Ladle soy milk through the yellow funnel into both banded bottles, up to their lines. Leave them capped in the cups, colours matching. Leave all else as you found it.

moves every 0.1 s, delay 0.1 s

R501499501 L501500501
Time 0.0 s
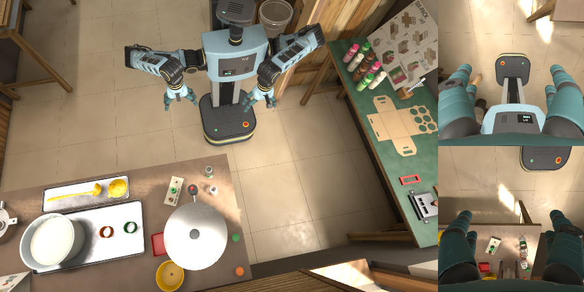C569 R458727388500600500598500520112t519434631i519566631m481566631r481434631e409708434 L545728387500600500402500480112t519566631i519434631m481434631r481566631e597688442

R501498501 L501498501
R501495501e500495500 L501495501e500496499
R501490502e500490500 L501490502e500491499
R501484502e500485500 L501485502e500484500
R501479502e500480499 L501479502e500479500
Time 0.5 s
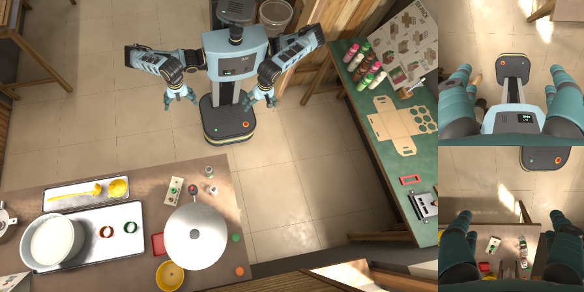C569 R458726388500600500598500520112t519434631i519566631m481566631r481434631e409707434 L545727387500600500402500480112t519566631i519434631m481434631r481566631e597687442

R501474501e501475499 L500474501e499475499
R501469501e501471499 L500469501e498473499
R501466501e502469500 L500467501e498472499
R501467501e502469500 L501467501e498472500
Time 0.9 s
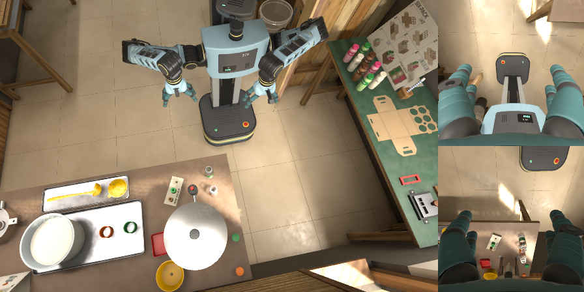C569 R458717388500600500598500520112t519434631i519566631m481566631r481434631e409699434 L545719387500600500402500480112t519566631i519434631m481434631r481566631e596679442

R501469501e501471500 L501470501e499473500
R500473501e500473500 L501473501e500474499
R500474501e500474500 L501474502e500474499
R501473502e500474500 L501473502e500474499
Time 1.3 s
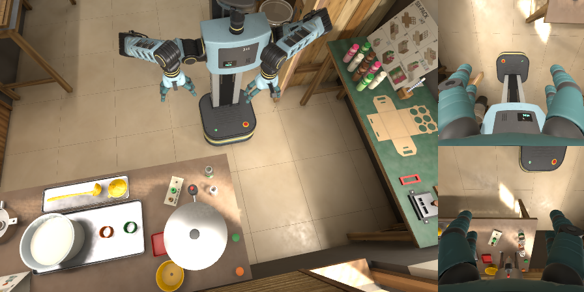C569 R458707388500600500598500520112t519434631i519566631m481566631r481434631e410689434 L545708387500600500402500480112t519566631i519434631m481434631r481566631e596670442

R501473502e500474499 L501473502e500474500
R501472502e501473499 L501472501e500474499
R501473501e500473499 L501473501e500474499
R501472501e501472500 L501473501e500473499
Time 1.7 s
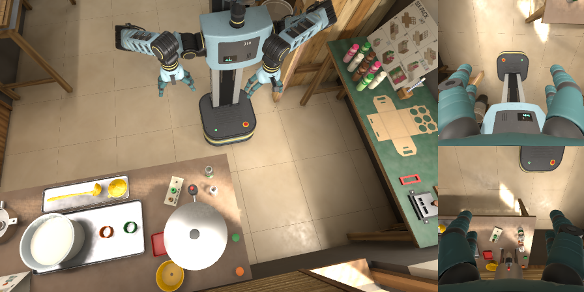C569 R458698388500600500598500520112t519434631i519566631m481566631r481434631e409680434 L545699387500600500402500480112t519566631i519434631m481434631r481566631e596661442

R501473501e500473500 L501474501e500473500
R501472502e500473500 L501473502e500473500
R501473502e500474499 L501473502e500473500
R501473502e500473499 L501472502e500473499
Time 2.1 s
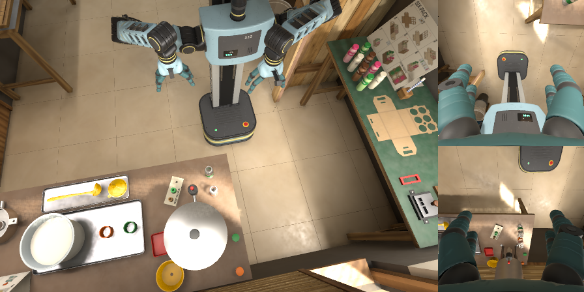C569 R458689388500600500598500520112t519434631i519566631m481566631r481434631e409671434 L545690387500600500402500480112t519566631i519434631m481434631r481566631e596652442

R501473501e500472500 L501472501e500473499
R501472501e500472500 L501473501e500473499
R501471501e501472500 L501472501e499473499
R501472502e501473499 L501473502e499474499
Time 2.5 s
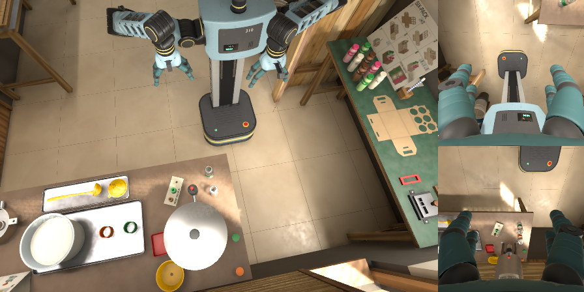C569 R458680388500600500598500520112t519434631i519566631m481566631r481434631e409662434 L545681387500600500402500480112t519566631i519434631m481434631r481566631e596642442

R501472502e501473499 L501472502e499474499
R501473502e500474499 L501474502e500474499
R501473501e500473500 L501473501e500473499
R501473501e500472500 L501473501e500473499
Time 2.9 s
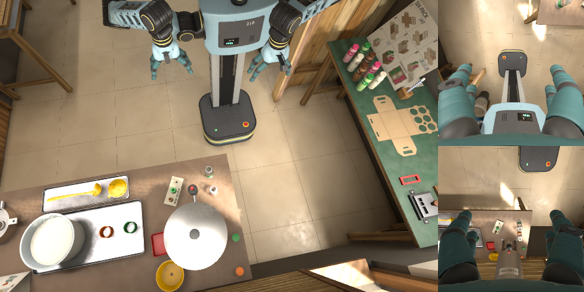C569 R458671388500600500598500520112t519434631i519566631m481566631r481434631e409653434 L545672387500600500402500480112t519566631i519434631m481434631r481566631e596633442

R501474501e500473500 L501474501e500473499
R501477502e499475500 L501477502e501474499
R501482502e498480500 L501482502e501478499
R501488502e499487500 L501488502e501485499
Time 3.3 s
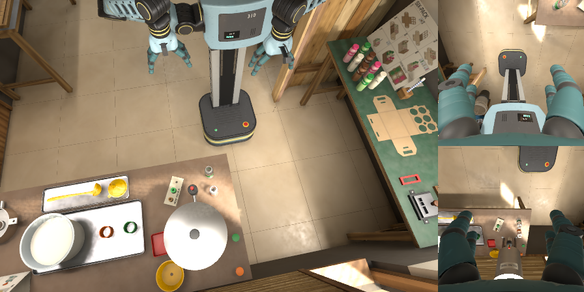C569 R458662388500600500598500520112t519434631i519566631m481566631r481434631e409644434 L545663387500600500402500480112t519566631i519434631m481434631r481566631e596624442

hold
hold
hold
hold
B502497500
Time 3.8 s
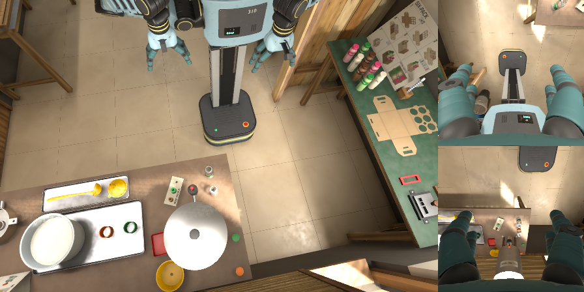C569 R458660388500600500598500520112t519434631i519566631m481566631r481434631e409640434 L545661387500600500402500480112t519566631i519434631m481434631r481566631e597620442

B508490500
B516481499
B523472499
B528464499
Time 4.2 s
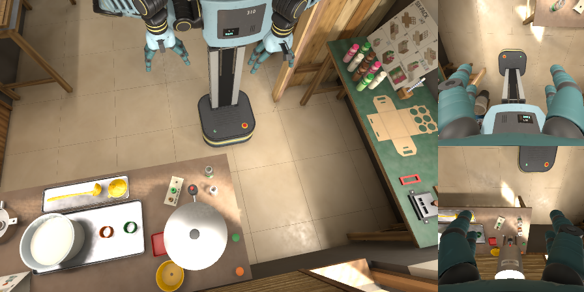C569 R456659385500600500598500520112t519434631i519566631m481566631r481434631e405640430 L543660385499600500402499480112t519566631i519434631m481434631r481566631e593621438

B533458499
B537453498
B540450498
B541449498
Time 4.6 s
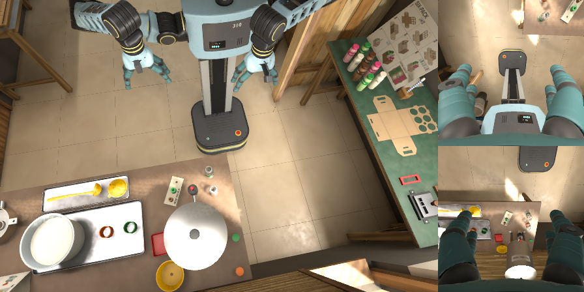C569 R439659367500600500598500520112t519434631i519566631m481566631r481434631e391640413 L527661366500600500402500480112t519566631i519434631m481434631r481566631e578621420

B540450499
B538451499
B536455499
B532460498
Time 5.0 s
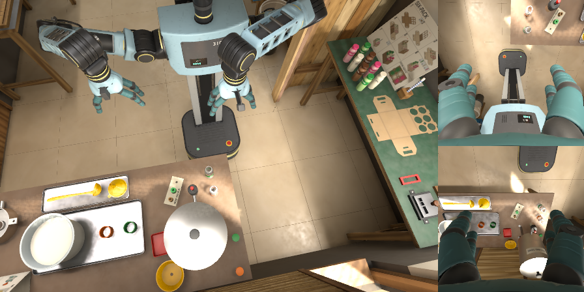C569 R420660345500600500598500519112t519434631i519566631m481566631r481434631e372640392 L508661344500600500402500481112t519566631i519434631m481434631r481566631e560620398

B526467498
B520475499
B513484500
B506492500
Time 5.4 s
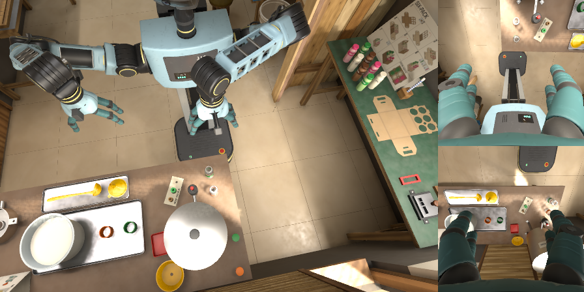C569 R407660331500600501598500519112t519434631i519566631m481566631r481434631e360640378 L495661329500600501402500481112t519566631i519434631m481434631r481566631e548620384

hold
hold
hold
hold
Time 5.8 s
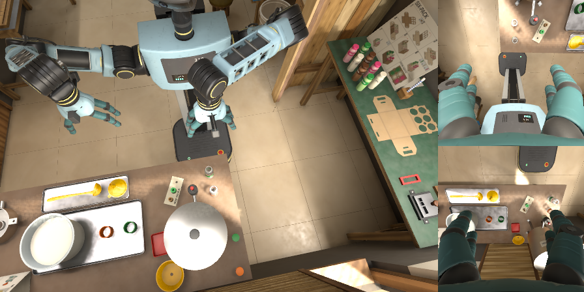C569 R407659330500600500598500519112t519434631i519566631m481566631r481434631e358640377 L494660328500600500402500481112t519566631i519434631m481434631r481566631e546620382

hold
hold
hold
hold
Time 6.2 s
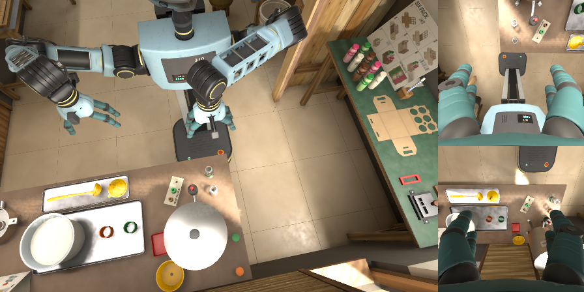C569 R406660329500600500598500519112t519434631i519566631m481566631r481434631e358640377 L493661327500600500402500481112t519566631i519434631m481434631r481566631e546621382

hold
hold
hold
R503504500t500503500i500497500m500497500r500503500
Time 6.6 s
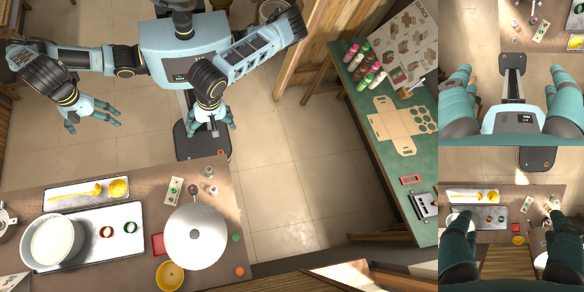C569 R406659330500600500598500519112t519434631i519566631m481566631r481434631e358640377 L494660328500600500402500481112t519566631i519434631m481434631r481566631e546620382

R508510500t500512500i500488500m500488500r500512500e499505495
R517524499t500512500e499511488
R525537497500501500500t500511500i500489500m500489500r500511500e499517481
R532550495t500511499i500490499m500490499r500510499e501517479
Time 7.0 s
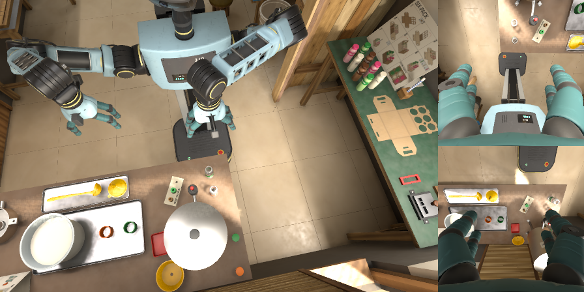C569 R408663329500600500598500519096t519444631i519557632m481557632r481443632e358642375 L493660328500600500402500481112t519566631i519434631m481434631r481566631e546620382

R537558494500502500500t500511500i500489500m500489500r500511500
R540563494t500510500i500489500m500489500r500511500
R541564494t500505500i500495500m500495500r500505500
R542564495499501499500t500503500i500496500m500496500r500504500
